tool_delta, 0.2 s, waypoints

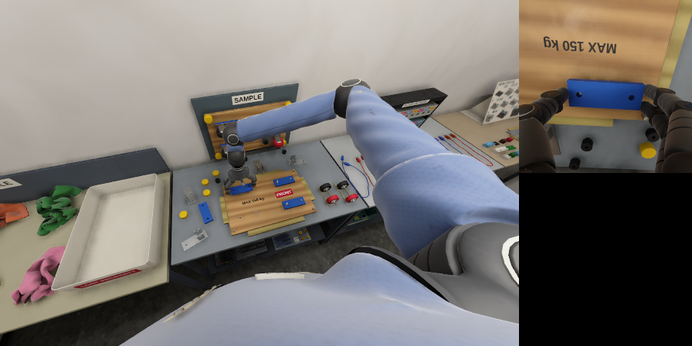R -101 800 515, 0 100 2, -96 0 -27, 115, tips 0 -69 177, 15 68 178, -15 68 178. Camera 865, 0 79 61, 100 0 0

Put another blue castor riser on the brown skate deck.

R500500510500500500486t500516501i500489501m500489501
